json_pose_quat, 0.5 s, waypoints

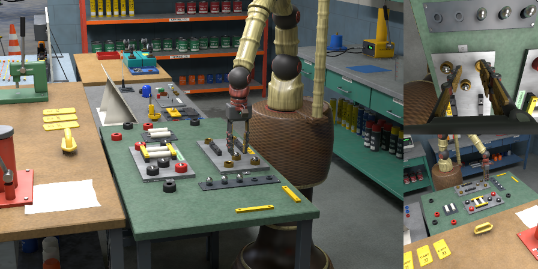R 392 342 88, -1 -2 -100, 100 -5 0, 44. Base. Camera 1176 2330 832, -29 -91 -31, -95 31 0
{"arm": {"position": [0.392, 0.342, 0.088], "rotation": [0.005, 0.726, 0.688, -0.008], "gripper": 0.044}, "base": [0.000, 0.000, 0.000]}

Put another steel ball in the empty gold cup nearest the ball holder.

{"arm": {"position": [0.430, 0.462, 0.075], "rotation": [0.002, 0.725, 0.688, -0.005]}}
